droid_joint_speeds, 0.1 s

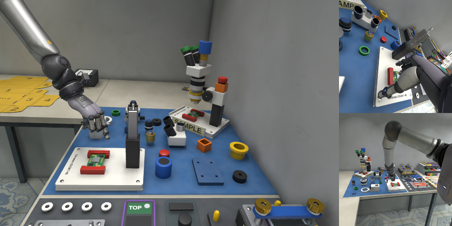R joints 114 -3 -39 110 -9 -6 103, 368 -447 84, 9 -2 -100, -28 -96 0, 57, tips 13 -9 103, 12 85 105, 5 37 62, -8 34 55. Torso joints 823. Base. Camera -130 -769 413, 89 19 -42, 24 -97 7

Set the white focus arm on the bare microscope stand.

[-0.21, 0.10, 0.13, -1.13, 0.33, -1.70, 0.75, 0.29, 0.000, 0.000, 0.000, 0.000, 0.000, 0.000, 0.000, 0.000, 0.000, 0.000, 0.000, 0.000, 0.011, 0.000, 0.000, 0.00]
